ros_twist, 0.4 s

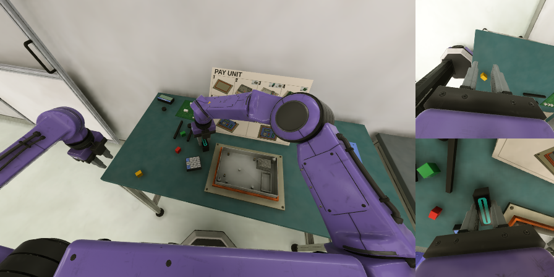R 545 42 34, 0 0 -100, 32 -95 0, 29. L 381 400 117, 0 0 -100, 98 -18 0, 31. Base. Camera 124 4 633, 59 3 -81, 5 -100 0

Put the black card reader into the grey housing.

right_twist: {linear: {x: -0.021, y: -0.031, z: 0.153}, angular: {x: 0.00, y: 0.00, z: -0.08}}
right_gripper: {position: 0.000}
left_twist: {linear: {x: 0.000, y: 0.000, z: 0.000}, angular: {x: 0.00, y: 0.00, z: 0.00}}
left_gripper: {position: 0.031}
cmd_vel: {linear: {x: 0.000, y: 0.000}, angular: {z: 0.000}}
